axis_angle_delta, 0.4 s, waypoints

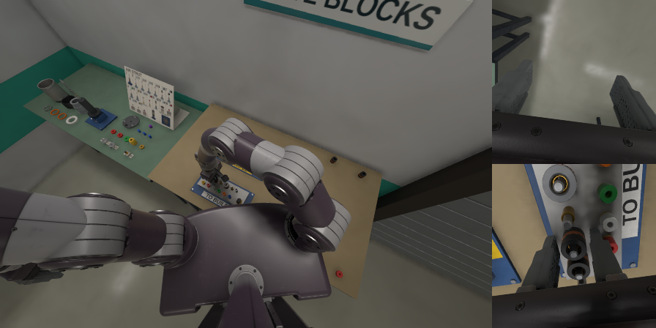R 353 116 65, 0 0 -100, -83 56 0, 38. L 56 484 309, 0 -1 -100, -89 45 -1, 94. Base. Camera 4 -3 862, 46 -5 -89, -9 -100 0

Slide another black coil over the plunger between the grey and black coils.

right position: 0.0 0.0 0.5; rotation: 0.99 0.04 0.10 0.1; gripper: 4.2
left position: 0.0 0.0 0.0
base: 0.0 0.0 0.0
